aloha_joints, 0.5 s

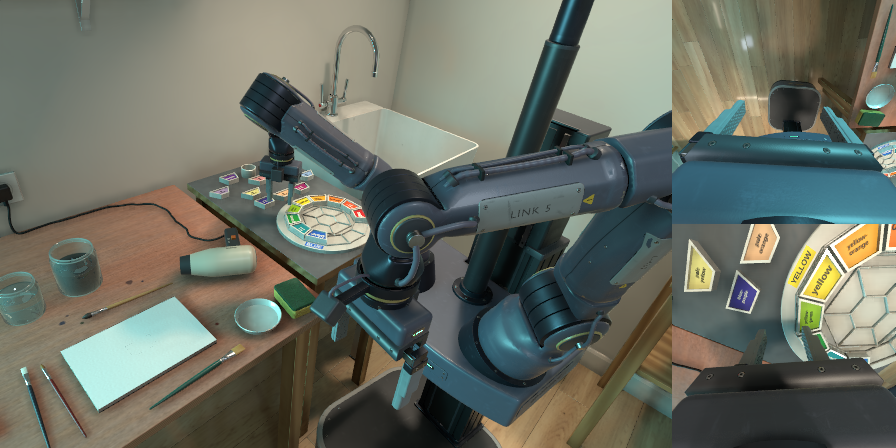R joints 20 47 -90 108 60 62 10, 127 -577 64, 0 1 -100, -68 73 0, 51. L joints -26 18 -3 92 -18 78 27, 427 126 279, 0 0 -100, 0 -100 0, 110. Torso joints 457. Base. Camera 715 363 720, -55 -63 -55, -79 60 10
[-0.451, 0.317, -0.059, 1.608, -0.310, 1.365, 0.479, 1.00, 0.348, 0.814, -1.568, 1.879, 1.050, 1.077, 0.175, 0.46, 0.457, 0.000, 0.000, 0.000]

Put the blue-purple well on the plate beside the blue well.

[-0.450, 0.317, -0.059, 1.609, -0.310, 1.364, 0.479, 1.00, 0.577, 0.965, -1.507, 1.593, 1.162, 1.211, 0.791, 0.46, 0.458, 0.000, 0.000, 0.000]
